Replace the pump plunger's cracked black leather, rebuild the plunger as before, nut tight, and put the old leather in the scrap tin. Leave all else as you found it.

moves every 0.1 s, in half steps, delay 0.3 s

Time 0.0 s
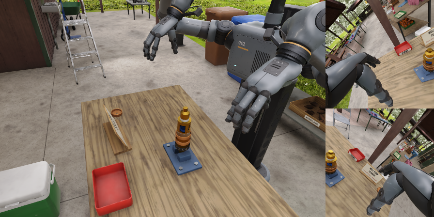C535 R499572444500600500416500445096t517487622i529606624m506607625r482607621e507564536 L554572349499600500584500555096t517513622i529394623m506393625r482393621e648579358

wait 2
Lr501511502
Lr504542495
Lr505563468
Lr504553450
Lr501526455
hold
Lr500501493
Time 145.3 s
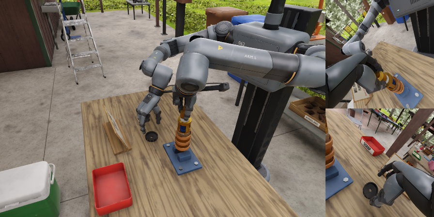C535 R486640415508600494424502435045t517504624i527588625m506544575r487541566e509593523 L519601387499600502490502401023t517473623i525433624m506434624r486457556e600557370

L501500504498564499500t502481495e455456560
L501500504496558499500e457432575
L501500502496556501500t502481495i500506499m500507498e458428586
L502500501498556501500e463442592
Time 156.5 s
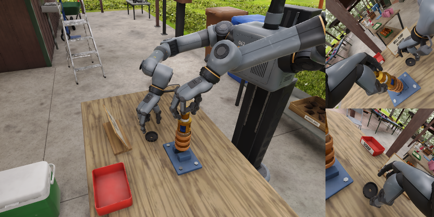C535 R486640415508600494424502435045t517504624i527588625m506544575r487541566e509593523 L520602388501600501589499545040t517482624i526425625m506425624r487460567e625523377

L497498503500390500500
L498500501501388498500e409498563
L500502500501388498500
L499502502501388498500e416522558
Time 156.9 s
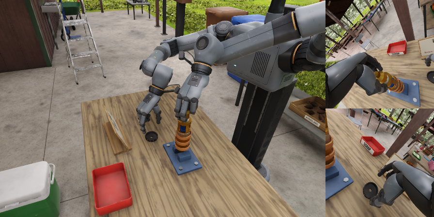C535 R486640415507600494424502435045t517504624i527588625m506544575r487541566e509593523 L519601388499600501529499596040t517482624i526425625m506425624r487460567e609521385

L499502504501388498500e420530557
L499500504501388498500
L499500502501390498500
L500502500501392498500t500498500i500502500m500501501e446550533
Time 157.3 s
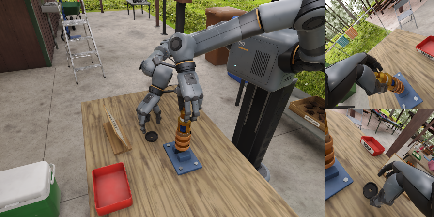C535 R486640415507600494424502435045t517504624i527588625m506544575r487541566e509593523 L519602387499600501449499586040t517482624i526425625m506425624r487460567e592525397

L501502498501418498500t500494500i499505500m500506501e459530545
L499498502500454500500m500504500e473510547
L501496504499482502500t500495500i499505500m500506500
Lt500496500i500505500m500505500
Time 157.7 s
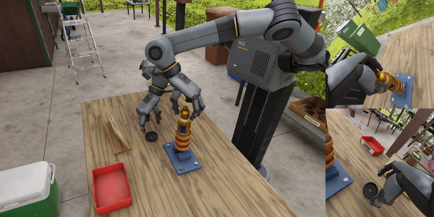C535 R486640415507600494424502435045t517504624i527588625m506544575r487541566e509593523 L519602387500600501406500533039t517481624i526426625m506425625r487460567e582533403

Lt500492498i500505499m500504499
Lt502475491i499513496m500511495r500500498
Lt505460482i498520493m500517492r500500497
L501500498t505463484i499518494m500515493
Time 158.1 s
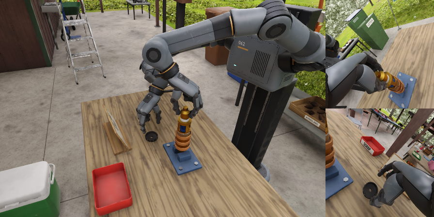C535 R486640415508600494424502435045t517504624i527588625m506544575r487541566e509593523 L519601388499600501402499520026t517475624i525432625m506433625r487460567e579534408

L502498499500502500500t505466486m500515494r500500497
L502498499500512500500t505471489i499516495m500512495r500500497e502492507
L502500499500534500500t505475491i499513496m500510496
L502498499500570500500t505480494i499511497m500508498r500500497
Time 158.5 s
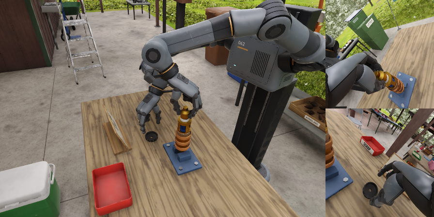C535 R486640415508600494424502435045t517504624i527588625m506544575r487541566e509593523 L519602388500600501402499521021t515472623i525433624m506435623r487460563e579534408

L502498499502598501500t504485496i499509498m500505499e545436504
L501500498502610501500t503488497i499507498m500504499r500499497
L501500498500612500500t501490498i499506499m500502499
L501500498500610500500t501491498r500499498e574452456
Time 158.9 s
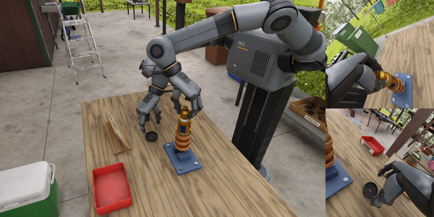C535 R486640415508600494424502435045t517504624i527588625m506544575r487541566e509593523 L519602388500600501422499562022t517473623i525432624m506435624r487460560e584525410

L499500498499610502500t501487497i499508498m500503499r500499499
L500502500501610502500t501485496m500504498r500499499e586486419
L502502501502610501500t501484496i499509498m500505499r500499499e591512400
L500500500502610501500r500499499e591530398
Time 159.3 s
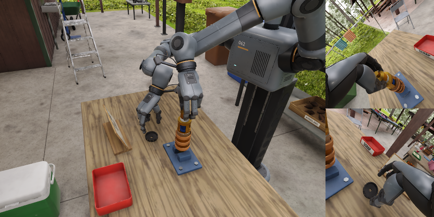C535 R486640415508600494424502435045t517504624i527588625m506544575r487541566e509593523 L519602388500600501493499600023t517473623i525433625m506435624r487459557e599515402

L500500500501610502500t501484496i499511497m500507498e590548402
L499502502501612502500
L500502500500606500500t502487497m500506498
L499500502500592500500t502488497i499508498m500505498
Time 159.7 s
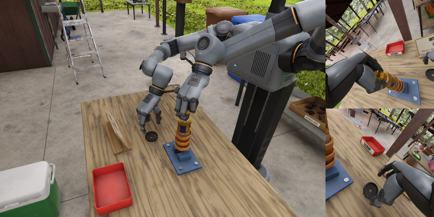C535 R486640415508600494424502435045t517504624i527588625m506544575r487541566e509593523 L520601387500600501568499573022t517472623i525432625m506434624r486457556e619520381

L499500502502580501500t502489497
L499500502502578501500t501490498m500504499e516542471
L499502502500578500500e506562462
L501502502500576500500e494574461
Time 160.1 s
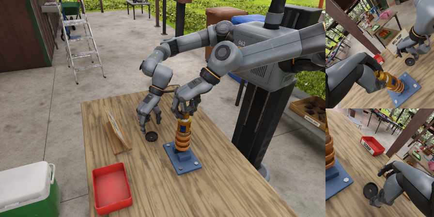C535 R486640415508600494424502435045t517504624i527588625m506544575r487541566e509593523 L520601387500600500598500519022t517472623i525432625m506434624r486457556e628526373

L501502502501582498500e479584463
L501502502501592498500e458586472
L501502502502602501500t502491498i499507499m500503499
L501502502502608501500t502492498i499506499
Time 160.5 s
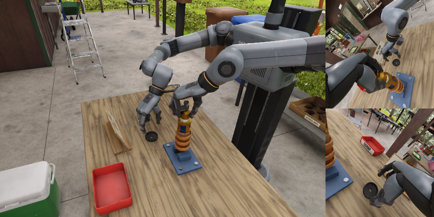C535 R486640415507600494424502435045t517504624i527588625m506544575r487541566e509593523 L519601387500600500589500455023t517473624i525432625m506434624r486457556e628542364

L501502502500612500500t502493498m500502499
L501502504499612498500t501494499i500505499e390526539
L501502502499612498500r500500501
L501500502498612499500t501491498i500506498e392508564
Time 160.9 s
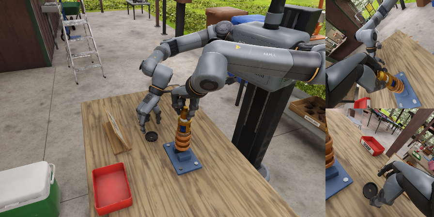C535 R486641415508600494424502435045t517504624i527588625m506544575r487541566e509593523 L519601387498600501532502405023t517473624i525432625m506434624r486457556e612556364

L499500502498604499500t501489497m500503499
L501500502496584499500e433492559
L501502502496566499500t501487497i499507498m500504499r500500499e451458559
L501502502496560499500t502482496i499509498m500505499e454432573
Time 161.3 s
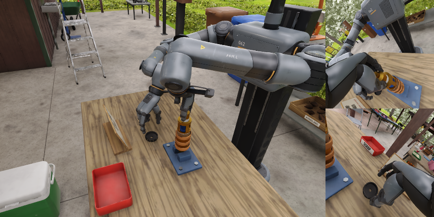C535 R486641415508600494424502435045t517504624i527588625m506544575r487541566e509593523 L519601387498600502454501411023t517474624i525433625m506435624r486457557e591558376

L502498501496558499500t502478494i499510498m500506498e453428589
L500498500496560499500i499509498e458442594
L501498498496562501500t502481495i499507498m500503499e466458580
L501496498496560501500t501486497i500506499m500502500
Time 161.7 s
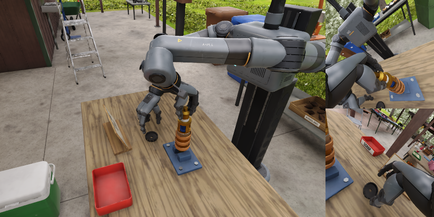C535 R486640415508600494424502435045t517504624i527588625m506544575r487541566e509593523 L519602388499600503419501441022t517475624i525435624m506437623r486457556e582547391

L501498498496548499500t500495499i500503500m500501500
L501498498496534499500t500501500i500501500m500501500
L500498500496512501500t500501500i500499500m500499500
L501498498496488501500t500502500
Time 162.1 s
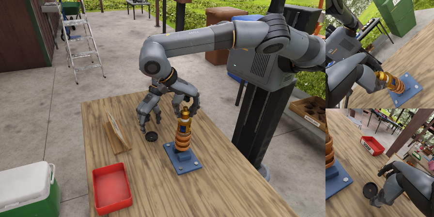C535 R486640415508600494424502435045t517504624i527588625m506544575r487541566e509593523 L519602388500600503402500478023t518474624i525433625m506436624r486457556e578542402

L499498496498450501500t500502500i500498500m500497500
L499500496498412499500t500504500i500496500m500495500r500500501
L501500496498392499500t499506500i501493500m500491500r500501505e534512435
L503498497500388500500t499504500r500503506e560506406
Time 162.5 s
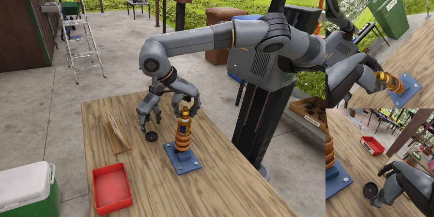C535 R486640415508600494424502435045t517504624i527588625m506544575r487541566e509593523 L519602388499600501405500469027t518477624i525432625m506435624r486457556e578542401

L505496497500388500500r500502507e583502398
L504498499500388500500r500501505e597504402
L502498501500388500500r500500504e610512407
L500496500500388500500e614514421
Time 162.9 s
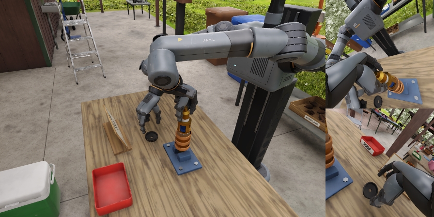C535 R486640415508600494424502435045t517504624i527588625m506544575r487541566e509593523 L519602387500600501456500410039t517482624i526425625m506426624r487460562e589544384

L500494500499388502500
L502496501499388502500m500499501r500500501
L501498502499394502500
L501498504499402502500
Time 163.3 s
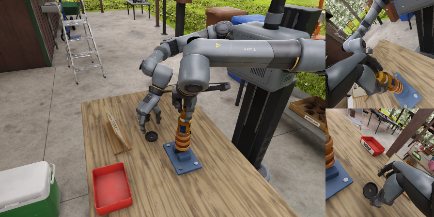C535 R486640415508600494424502435045t517504624i527588625m506544575r487541566e509593523 L519602387501600501537500407040t517482624i526425625m506426624r487460566e612545368

L499500502499410502500e548436523
L499500502499420502500
L501498502499428502500
L501498504498432501500e501428552
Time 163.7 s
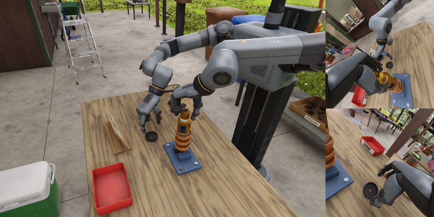C535 R486640415508600494424502435045t517504624i527588625m506544575r487541566e509593523 L519602387501600501590500456040t517482624i526425625m506425625r487460567e626534369

L501498502498432501500e493442548
L501498502498430499500e492476521
L499500502500428500500e489508495
L499500498499414502500e472520488
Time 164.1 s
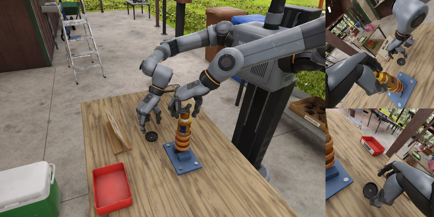C535 R486640415508600494424502435045t517504624i527588625m506544575r487541566e509593523 L519602388500600501600500507040t517482624i526425625m506425625r487460567e627521378

L499502498500396500500
L498500501500388500500
L497498505498388499500
L497498505498390499500e411490563
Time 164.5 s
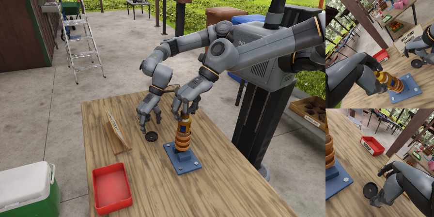C535 R486640415507600494424502435045t517504624i527588625m506544575r487541566e509593523 L520602387500600501582500557040t517482624i526425625m506425625r487460567e624522377

L499500502500388500500
L500500500501388498500e413514562
L500500500501388498500e418522561
L499500502501388498500e423532556
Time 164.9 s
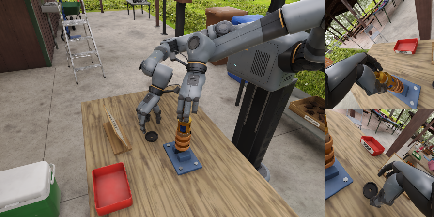C535 R486640415508600494424502435045t517504624i527588625m506544575r487541566e509593523 L519602388499600501504499600040t517482624i526425625m506425625r487460567e603521390

L499500504501388498500
L499502502501388498500
L502502499501396498500t500496500i500504500m500504500e449550530
L502502499502426499500t500494500i499506500m500506500e464526542
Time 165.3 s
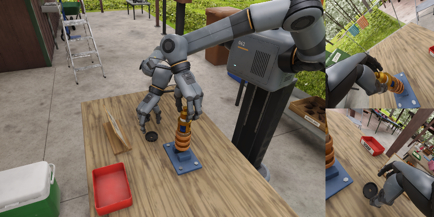C535 R486640415508600494424502435045t517504624i527588625m506544575r487541566e509593523 L519602388499600500429499570040t517482624i526425625m506425625r487460567e587527401

L499498502502460501500i499506500e477508541
L499496504499484502500t500495500i499506500m500506500
Lt500498500i500502500m500502500
Lt501487497i499507498m500507498r500500499
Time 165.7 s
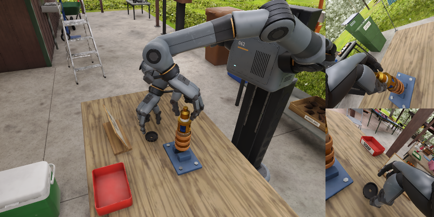C535 R486641415508600494424502435045t517504624i527588625m506544575r487541566e509593523 L519602387500600501403500523032t517478624i526429625m506429625r487460567e580534406

Lt502476492i499513496m500511495r500500497
Lt502478493m500510496
Lt502481494i499511497r500500497
L502500501500506500500t502483495r500500497
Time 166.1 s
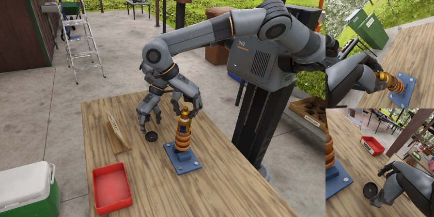C535 R486640415508600494424502435045t517504624i527588625m506544575r487541566e509593523 L519602388499600501402499520023t517474623i525433625m506434624r487460566e579534409

L502500501500516500500t502484496i499510498m500507498r500500497
L502498501500540500500t501486497i499509498m500506498r500500497
L500498500500572500500t501487497i499508498r500500497e528454510
L500500500500596500500t501489497i500506498m500505498
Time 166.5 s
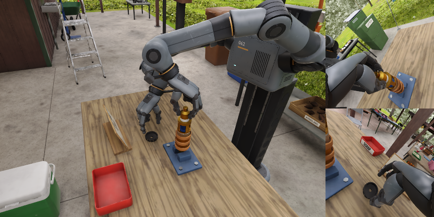C535 R486640415508600494424502435045t517504624i527588625m506544575r487541566e509593523 L519602388499600501403499525023t517473623i525434625m506434624r487460562e579533409

L501500502500604500500r500499497
L501498502500604500500t501489498m500504499e563438490
L502500501500606500500t501488497i499508498m500505498e569450465
L502498501499606502500t501484496i499510498m500507498r500499499
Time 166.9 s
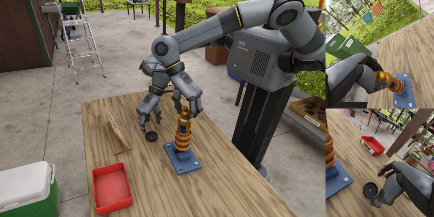C535 R486640415508600494424502435045t517504624i527588625m506544575r487541566e509593523 L519602388500600501437499577023t517474623i525433625m506434624r487460559e587522409

L502500501502604501500r500498499e583486423
L502500501502604501500t501485496i499509498e584504411
L502500501502604501500t500487497i499509498e588524401
L501500502501604502500t500489497i499507498m500505498e588540403
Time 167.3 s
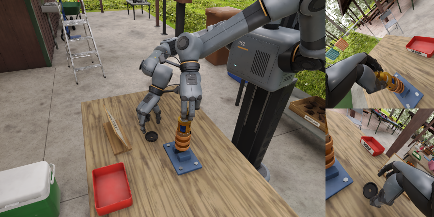C535 R486640415508600494424502435045t517504624i527588625m506544575r487541566e509593523 L519602388500600500510500600023t517473623i525433625m506434625r487458557e603514398

L502500501502604501500t500491498e583552413
L502500501502600501500t500493498i500506498m500505498
L502500501502592501500i499507498
L502500501502588501500t501491498i499508498m500506498
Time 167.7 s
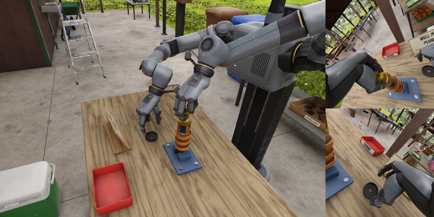C535 R486640415508600494424502435045t517504624i527588625m506544575r487541566e509593523 L519602388500600500577500564023t517473623i525432625m506433625r486457556e621521379

L502500501502582501500t501488497i499509498m500508497
L502498501502576501500t502485496i499510498m500509497e511548468
L501500498502574501500e501572459
L501500498501578498500e488586460
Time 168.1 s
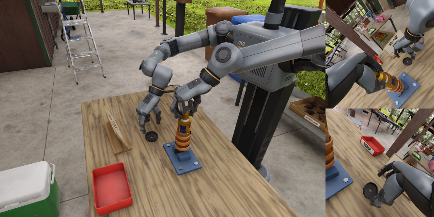C535 R486641415508600494424502435045t517504624i527588625m506544575r487541566e509593523 L519602388500600500600500502023t516473623i525433625m506433625r486457556e629528372

L500498500501584498500t502487497i500507498m500507498e472592466
L501500498500592500500t501491498i500506498m500505498
L501498498502600501500t501490498
L500498500500606500500t501480494i499511497m500510496r500501502
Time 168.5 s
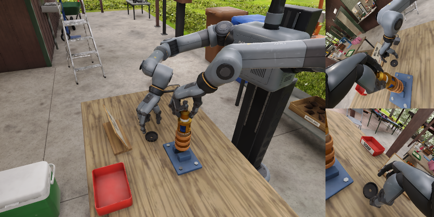C535 R486640415507600494424502435045t517504624i527588625m506544575r487541566e509593523 L519602388500600500585500447023t517473623i525434625m506434624r486457556e627545363

L500500500500606500500t502467487i499519494m500516493
L500500500500606500500t503461482i498521492m500519491r500500501e400524540
L499498502500606500500t504458479i498523491m500521490
L499498502498606499500t504455476i498525490m500523489r500499499
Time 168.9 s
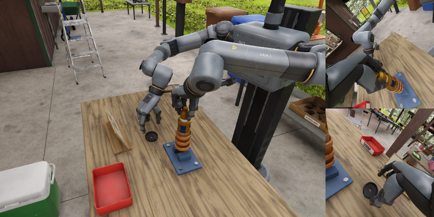C535 R486640415507600494424502435045t517504624i527588625m506544575r487541566e509593523 L519601387499600501526501403022t518473623i525434625m506434624r487458558e610556365

L499498502498604499500t504457477i498524490m500522489e411502569
L501498502498580499500t502459480i498523491m500520490r500500499e439484558
L501498502498550499500t499463483i498521492m500517492e465468545
L504498501498538501500t495466485i499519493m500514493e473452540
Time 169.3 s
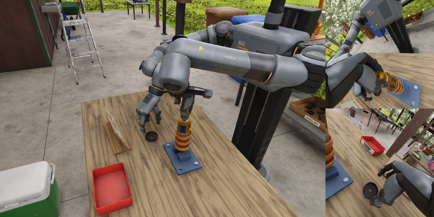C535 R486641415508600494424502435045t517504624i527588625m506544575r487541566e509593523 L519602387499600502451502413020t521472623i525434624m506435624r486457557e590559377

L504498501498540501500t493469488i499517495m500511495e470444552
L502498501496544499500t491472489i499516495m500510495e468448566
L502498501496546499500t490473490m500509496e469456570
L505498497496544501500t495475491i499514496m500506497e475462562
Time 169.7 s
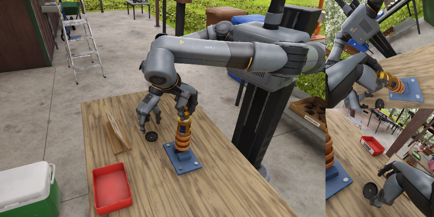C535 R486641415508600494424502435045t517504624i527588625m506544575r487541566e509593523 L519602388499600503426501432021t524472623i525433625m506437624r486457557e583551387

L505496495498540501500t496476491i499516495m500504498e485472550
L506496493498538501500
L506496493496534501500t496473490i499518494m500504498e495484519
L505496491496522501500t504474490i499520493m500504498
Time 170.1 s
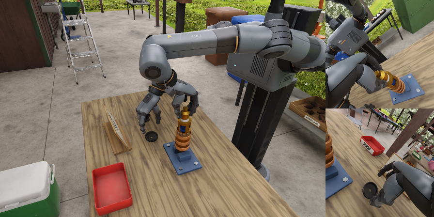C535 R486641415508600494424502435045t517504624i527588625m506544575r487541566e509593523 L518602388499600503410501457021t519473623i525431625m506439623r486457556e578544400

Lt506471489i498523493m500506498
Lt507471489
hold
Lt506476492i499519494m500504499
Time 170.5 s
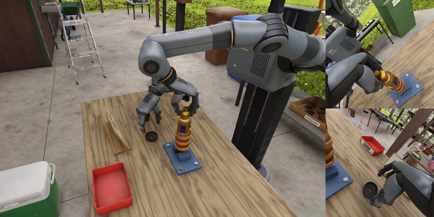C535 R486640415508599494424502435045t517504624i527588625m506544575r487541566e509593523 L518602389500600503404501472016t511470622i525432625m506442622r486457556e577542402

R502510499 Lt502489497i499508498m500501499
R503524497i500498500 Lt499500500i500499500m500499500
R503542497t500503500i499495500 Lt500501500m500498500
R501556496 L503498488496498501500t500501500i500498500m500498500
R502552499i499495500 L503498490496486501500t500501500i500498500m500497500
